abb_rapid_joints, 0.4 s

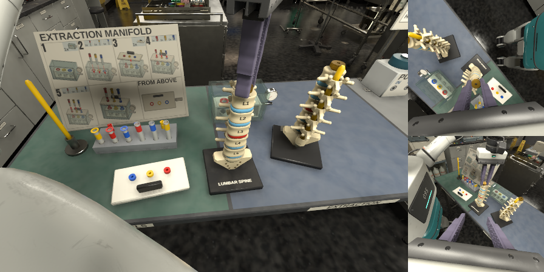R joints 150 73 -107 122 -37 71 -20, 324 -144 344, 19 69 -70, 97 -26 1, 65. L joints 124 29 -94 90 -60 102 -22, 428 122 270, 0 0 -100, -100 -7 0, 25. Torso joints 373. Base. Head 30 46. Camera 139 40 443, 60 35 -72, 50 -87 0
T_ROB_R: MoveAbsJ [150.0,73.2,-106.6,122.2,-37.3,71.3,-19.5], vmax, fine, tool0;
T_ROB_R: g_MoveTo 65.4;
T_ROB_L: MoveAbsJ [124.4,29.3,-94.0,90.4,-59.7,102.1,-22.4], vmax, fine, tool0;
T_ROB_L: g_MoveTo 25.0;
Set_torso [372.7];
Set_base [0.0,0.0,0.0];
Set_head [30.0,46.2];

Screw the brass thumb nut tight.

T_ROB_R: MoveAbsJ [150.0,73.1,-106.6,122.1,-37.3,71.2,-19.6], vmax, fine, tool0;
T_ROB_L: MoveAbsJ [121.3,29.3,-90.2,90.6,-61.9,104.2,-68.5], vmax, fine, tool0;
T_ROB_L: g_MoveTo 0.4;
Set_base [0.0,-0.1,0.0];
